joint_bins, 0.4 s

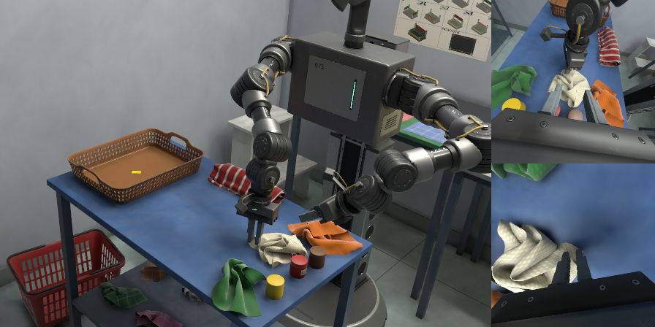R joints 91 -21 -123 51 -61 17 -30, 572 88 14, 8 3 -100, 31 -95 0, 13. L joints 96 55 -105 93 -42 39 53, 550 249 169, 0 -77 -64, -100 1 0, 40. Torso joints 702. Base. Camera 1591 918 947, -67 -58 -47, -68 73 7

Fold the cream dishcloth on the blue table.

128 128 128 128 127 129 128 16 128 128 128 128 128 128 128 93 128 128 128 128
